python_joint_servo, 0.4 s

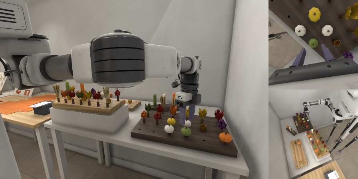R joints 87 94 -95 91 -85 85 -73, 654 -367 121, 0 1 -100, 97 -23 0, 54. Torso joints 674. Base. Camera 117 -538 382, 74 63 -23, 64 -77 -5
arm.servo_j([1.518, 1.638, -1.664, 1.586, -1.491, 1.477, -1.275])
arm.gripper.move(0.054)
torso.move(0.674)
base.move(0.000, 0.000, 0.000)

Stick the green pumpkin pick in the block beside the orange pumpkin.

arm.servo_j([1.517, 1.628, -1.675, 1.588, -1.504, 1.465, -1.272])
